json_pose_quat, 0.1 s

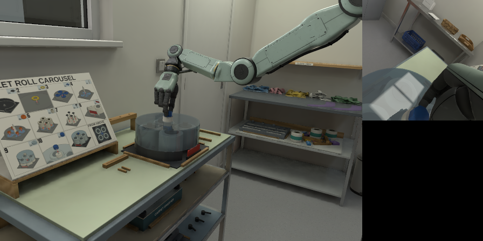R 701 72 1057, 0 0 -100, -23 97 0, 15, tips 20 31 148, 21 79 150, 8 52 86, -13 48 76. Base. Camera 23 988 1342, 53 -80 -27, -82 -56 5
{"arm": {"position": [0.701, 0.072, 1.057], "rotation": [0.002, 0.117, -0.993, -0.002], "gripper": 0.015, "thumb": [0.020, 0.031, 0.148], "index": [0.021, 0.079, 0.150], "middle": [0.008, 0.052, 0.086], "ring": [-0.013, 0.048, 0.076]}, "base": [0.000, 0.000, 0.000]}

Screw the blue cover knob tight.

{"arm": {"position": [0.700, 0.072, 1.057], "rotation": [0.002, 0.052, -0.999, -0.002], "gripper": 0.000, "thumb": [0.020, 0.049, 0.143], "index": [0.023, 0.062, 0.145], "middle": [0.008, 0.052, 0.082], "ring": [-0.013, 0.048, 0.074]}}
